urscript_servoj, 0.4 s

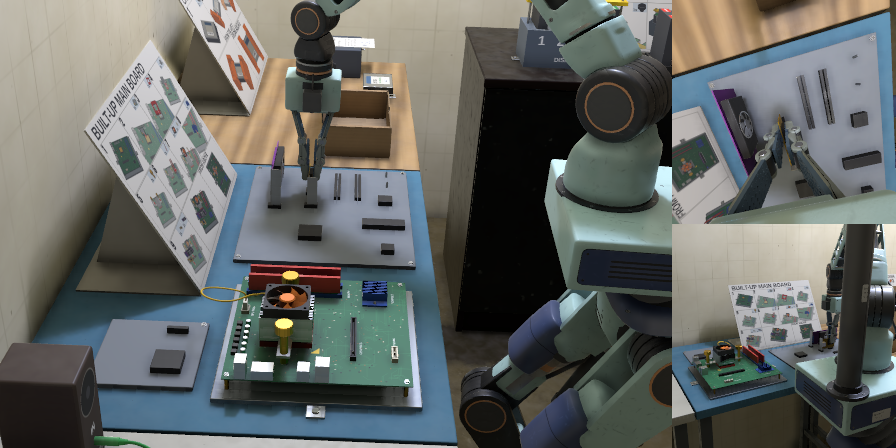R joints 35 40 12 96 -11 44 -112, 502 -231 51, 1 0 -100, -100 -6 -1, 6. Torso joints 335. Base. Camera 344 1208 727, 7 -88 -48, -100 -9 3
servoj([0.6129, 0.6999, 0.2122, 1.6824, -0.1906, 0.7733, -1.9482])
rq_move(243)
set_torso([0.335])
set_base([0.000, 0.000, 0.0000])

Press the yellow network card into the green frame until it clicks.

servoj([0.5944, 0.5900, 0.2322, 1.7487, -0.1723, 0.8161, -1.9174])
rq_move(255)
